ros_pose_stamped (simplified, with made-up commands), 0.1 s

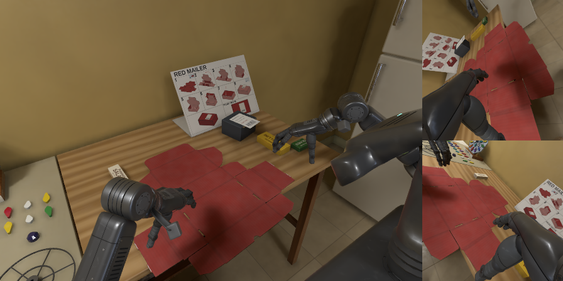R 452 -241 977, 2 19 -98, 81 57 13, 96, tips 15 -13 123, 21 106 124, 4 108 125, -12 109 120, -28 105 102. L 444 198 943, 12 5 -99, -36 93 1, 96, tips 15 29 113, 21 -122 114, 4 -123 115, -13 -123 111, -28 -118 91. Base. Camera 31 328 1496, 70 -43 -57, -53 -85 -2
right_pose: {position: {x: 0.4523, y: -0.2410, z: 0.9774}, orientation: {x: -0.452, y: -0.886, z: -0.092, w: 0.034}}
right_gripper: {position: 0.0960}
right_thumb: {thumb_x: 0.0147, thumb_y: -0.0134, thumb_z: 0.1226}
right_index: {index_x: 0.0209, index_y: 0.1059, index_z: 0.1241}
right_middle: {middle_x: 0.0040, middle_y: 0.1080, middle_z: 0.1248}
right_ring: {ring_x: -0.0121, ring_y: 0.1085, ring_z: 0.1205}
right_little: {little_x: -0.0279, little_y: 0.1047, little_z: 0.1020}
left_pose: {position: {x: 0.4442, y: 0.1977, z: 0.9432}, orientation: {x: -0.182, y: 0.981, z: 0.015, w: 0.066}}
left_gripper: {position: 0.0960}
left_thumb: {thumb_x: 0.0154, thumb_y: 0.0290, thumb_z: 0.1132}
left_index: {index_x: 0.0208, index_y: -0.1224, index_z: 0.1138}
left_middle: {middle_x: 0.0039, middle_y: -0.1232, middle_z: 0.1148}
left_ring: {ring_x: -0.0125, ring_y: -0.1232, ring_z: 0.1112}
left_little: {little_x: -0.0284, little_y: -0.1180, little_z: 0.0914}
base: {forward: 0.0000, left: 0.0000, turn_left: 0.000}

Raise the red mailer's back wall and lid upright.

right_pose: {position: {x: 0.4522, y: -0.2412, z: 0.9565}, orientation: {x: -0.452, y: -0.887, z: -0.092, w: 0.034}}
right_index: {index_x: 0.0218, index_y: 0.1077, index_z: 0.1238}
right_middle: {middle_x: 0.0040, middle_y: 0.1081, middle_z: 0.1250}
right_little: {little_x: -0.0280, little_y: 0.1059, little_z: 0.1016}
left_pose: {position: {x: 0.4443, y: 0.1973, z: 0.9220}, orientation: {x: -0.183, y: 0.981, z: 0.015, w: 0.066}}
left_thumb: {thumb_x: 0.0155, thumb_y: 0.0292, thumb_z: 0.1131}
left_index: {index_x: 0.0216, index_y: -0.1228, index_z: 0.1135}
left_middle: {middle_x: 0.0038, middle_y: -0.1234, middle_z: 0.1147}
left_ring: {ring_x: -0.0126, ring_y: -0.1239, ring_z: 0.1105}
left_little: {little_x: -0.0284, little_y: -0.1194, little_z: 0.0904}
